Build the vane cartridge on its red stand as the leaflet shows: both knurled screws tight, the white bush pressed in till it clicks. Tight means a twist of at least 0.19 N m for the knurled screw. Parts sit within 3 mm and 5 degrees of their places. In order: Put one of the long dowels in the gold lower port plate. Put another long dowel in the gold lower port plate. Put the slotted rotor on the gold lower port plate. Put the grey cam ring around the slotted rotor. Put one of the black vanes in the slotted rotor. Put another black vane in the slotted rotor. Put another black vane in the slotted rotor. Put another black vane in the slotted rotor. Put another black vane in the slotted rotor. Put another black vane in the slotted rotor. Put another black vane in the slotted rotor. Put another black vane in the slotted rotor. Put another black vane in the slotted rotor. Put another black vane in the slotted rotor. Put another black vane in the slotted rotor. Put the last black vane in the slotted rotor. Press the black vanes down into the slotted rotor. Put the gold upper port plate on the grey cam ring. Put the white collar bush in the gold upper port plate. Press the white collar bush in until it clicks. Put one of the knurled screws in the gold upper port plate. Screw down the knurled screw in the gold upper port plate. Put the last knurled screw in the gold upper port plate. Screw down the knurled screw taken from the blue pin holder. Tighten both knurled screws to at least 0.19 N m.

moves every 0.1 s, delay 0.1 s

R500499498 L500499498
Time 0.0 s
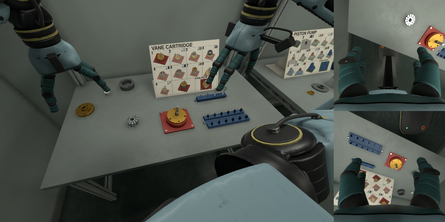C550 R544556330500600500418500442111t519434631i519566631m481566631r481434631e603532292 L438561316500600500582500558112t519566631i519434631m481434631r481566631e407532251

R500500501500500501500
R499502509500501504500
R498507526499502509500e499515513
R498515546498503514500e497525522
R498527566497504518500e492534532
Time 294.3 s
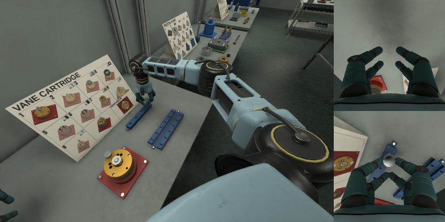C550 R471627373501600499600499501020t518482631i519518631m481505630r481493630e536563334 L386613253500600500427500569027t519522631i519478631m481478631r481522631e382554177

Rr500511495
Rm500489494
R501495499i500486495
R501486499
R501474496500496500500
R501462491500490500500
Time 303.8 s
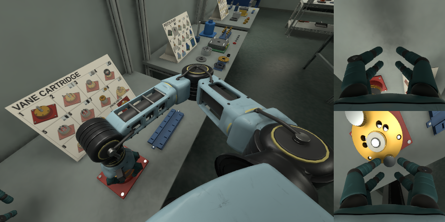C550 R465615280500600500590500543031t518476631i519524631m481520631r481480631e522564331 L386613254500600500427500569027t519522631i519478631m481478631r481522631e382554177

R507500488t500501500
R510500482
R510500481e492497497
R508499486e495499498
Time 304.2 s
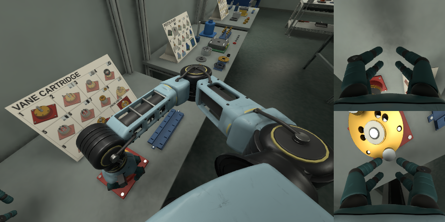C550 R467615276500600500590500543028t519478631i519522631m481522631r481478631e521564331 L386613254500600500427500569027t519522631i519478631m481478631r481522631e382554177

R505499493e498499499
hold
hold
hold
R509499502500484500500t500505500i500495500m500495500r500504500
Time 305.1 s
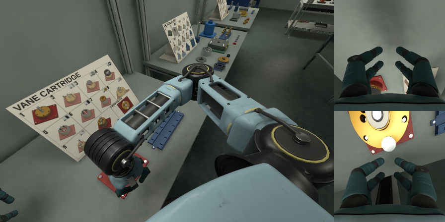C550 R471615275500600500579500562020t519482631i519519631m481518631r481481631e523563332 L386614254500600500427500569027t519522631i519478631m481478631r481522631e382554177

R512500519t500505500i500495500
R508500521t500505500i500495500m500495500r500504500
R506501521t500505500i500495500m500495500r500504500
R504501516t500505500i500495500
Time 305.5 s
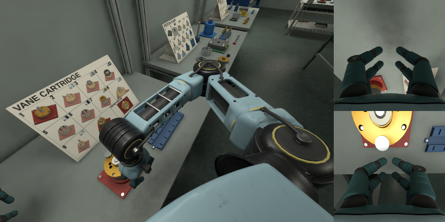C550 R476615282500600500551500586008t519488631i519513631m481513631r481485631e531562334 L386614254500600500427500569027t519522631i519478631m481478631r481522631e382554177

Rt500505500i500495500m500495500r500504500
Rt500504500i500495500m500495500r500504501
Rt500503500i500495500m500495500
Rr500504500
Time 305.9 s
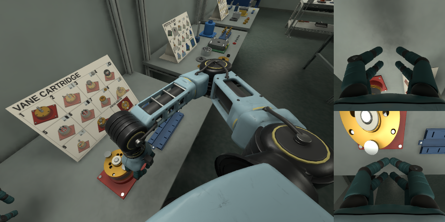C550 R476616286500600500551500586000t519494631i519508632m481507631r481490631e535561334 L386614253500600500427500569027t519522631i519478631m481478631r481522631e382554177

Rr500505500
Rt500506497i500491496m500494497r500507497
Rt500511495i500484492m500486493r500514493
Rt500515493i500478488m500480489r500520489
Rt500517491i500474484m500477486r500523486
Rr500522487
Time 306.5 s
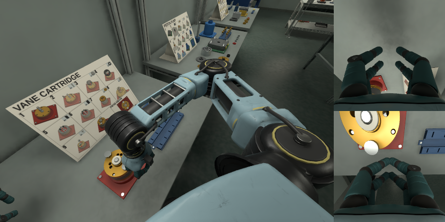C550 R476616286500600500551500586000t519496631i519506632m481504631r481494631e535561334 L386614254500600500427500569027t519522631i519478631m481478631r481522631e382554177

Rt500515492i500476486m500479488r500521488
Ri500475485m500478487r500522487
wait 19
R482498509
R466497515
R467497511500499500500
R483498499
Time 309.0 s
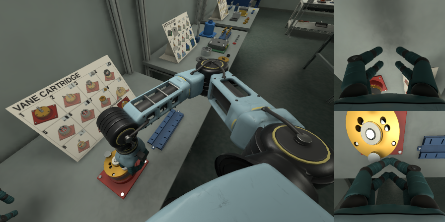C550 R470615289500600500551500586000t519496631i519506632m481504631r481494631e532561334 L385613254500600500427500569027t519522631i519478631m481478631r481522631e381554177

R501499492t500515492
R512500489500500501500
R515500485t499513493i500475486m500479488r500521488
R512501479r500520488
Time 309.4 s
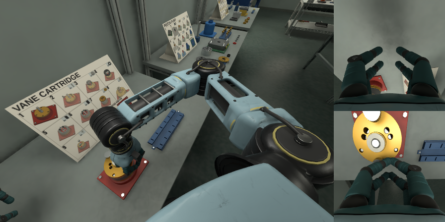C550 R469615287500600501551500586000t520499630i519508632m481504631r481494631e530561333 L386614253500600500427500569027t519522631i519478631m481478631r481522631e382554176

R501501474
R491502471t500510494i500474486m500480489r500520489
R482502476
R478502485i500473485m500480488
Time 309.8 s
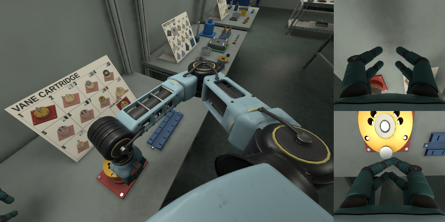C550 R469615280500600501551500586000t518499630i519509633m481504631r481494631e525562333 L385613253500600500427500569027t519522631i519478631m481478631r481522631e380554177

R479500498t500513493i500472484m500478487r500522487
R477500508m500477486
R477500510t500515492
R484502505
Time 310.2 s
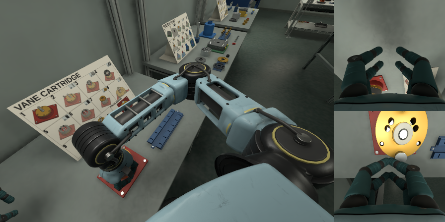C550 R463615279500600500551500586000t518494631i519504631m481504631r481494631e519562332 L385613254500600500427500569027t519522631i519478631m481478631r481522631e381554179

R509502491
R533500482
R547499502
R546501533t500517491
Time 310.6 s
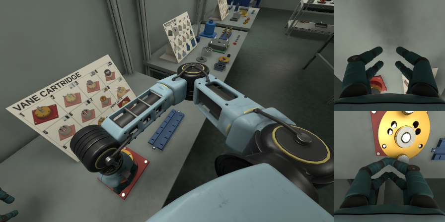C550 R467615275500600500551500586000t519495631i519505632m481504631r481494631e519562330 L386614253500600500427500569027t519522631i519478631m481478631r481522631e383554177

R515501548
R484500542
R474499520
R484499500
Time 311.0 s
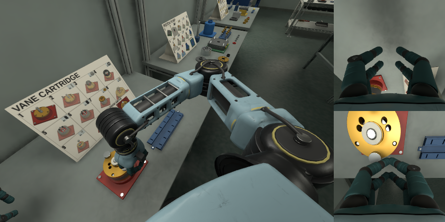C550 R469615288500600500551501586000t519496630i519506632m481504631r481494631e531562333 L385613253500600500427500569027t519522631i519478631m481478631r481522631e381554177

R501499491
R513499489
R515500486i500473484
R512500480t499513493
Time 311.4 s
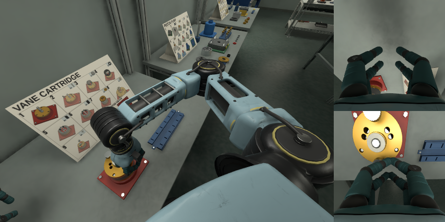C550 R468615288500600500551500586000t520499630i519508632m481504631r481494631e530561333 L386614253500600500427500569027t519522631i519478631m481478631r481522631e382554176

R501501474
R491502472
R483502476t500509494i500472484m500479487r500521488
R478502485t501508495
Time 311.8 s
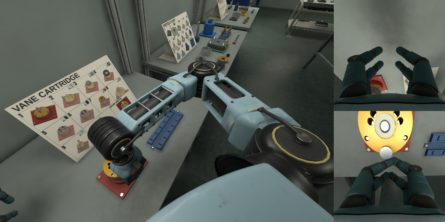C550 R469615280500600501551500586000t518500629i519510633m481504631r481494631e525562333 L385613253500600500427500569027t519522631i519478631m481478631r481522631e380554177

R478501497t501511493i500471483m500478486r500522487
R477500507t500512493
R476500510
R484502506t500517492
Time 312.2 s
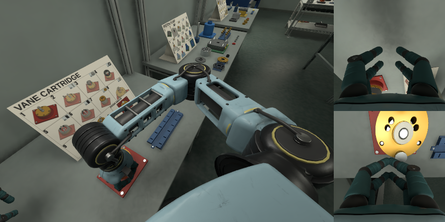C550 R463615279500600500551500586000t519495631i519504631m481504631r481494631e518563332 L385613254500600500427500569027t519522631i519478631m481478631r481522631e381554179

R508502491i500476485
R533500482e509499504
R548499502
R547501533
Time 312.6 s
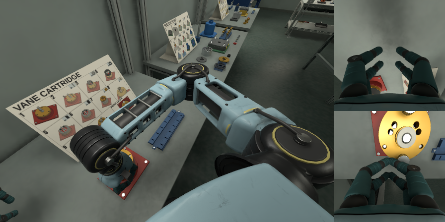C550 R464615276500600500551500586000t519495631i519505632m481504631r481494631e519562329 L386614253500600500427500569027t519522631i519478631m481478631r481522631e383554177

R516500548
R484500542
R473500520
R483499501
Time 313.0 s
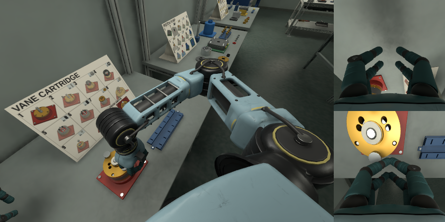C550 R469615288500600500551501586000t519496630i519506632m481504631r481494631e531561333 L385613253500600500427500569027t519522631i519478631m481478631r481522631e381554177

R501499491
R513499489t500514492m500478487
R516500486t499512493i500475485m500480488r500520488
R512501481i500474485m500479488r500521488
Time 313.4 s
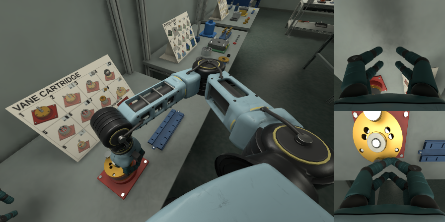C550 R469615287500600500551500586000t520499629i519508633m481504631r481494631e530561333 L386613253500600500427500569027t519522631i519478631m481478631r481522631e382554176

R501501475t499512493i500471483m500478486r500522486
R491502472t500511494i500471483r500522487
R483502476
R478502484t501509495
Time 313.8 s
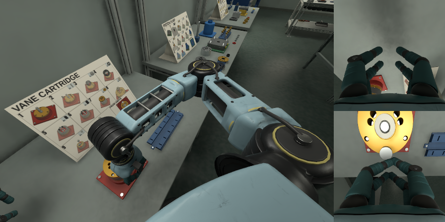C550 R469615280500600501551500586000t518501628i519510633m481504631r481494631e525561333 L385613253500600500427500569027t519522631i519478631m481478631r481522631e380554177

R478501497
R477500507
R476500510
R482501507t500515492
